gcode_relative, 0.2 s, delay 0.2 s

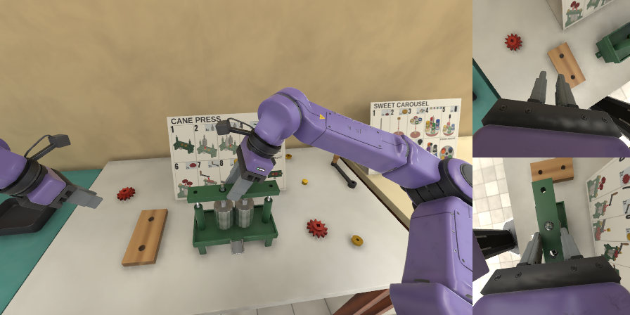R 428 -122 212, 10 45 -89, 98 -21 0, 38. L 535 213 181, 27 -37 -89, -80 -60 1, 22. Base. Camera 133 -29 539, 75 -26 -60, -33 -95 0

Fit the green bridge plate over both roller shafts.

T1 G91 G1 X0.0 Y0.8 Z-4.3 A0.0 B0.0 C0.0 S27.8
